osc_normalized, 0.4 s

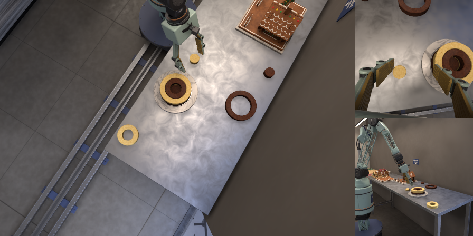R 628 -230 105, 38 8 -92, 24 -97 2, 114. Base. Camera 974 -522 1110, -14 9 -99, 52 86 1

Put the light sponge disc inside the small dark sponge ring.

[-0.122, 0.218, -0.140, 0.004, 0.006, 0.067, -0.30, 0.000, 0.000, 0.000]
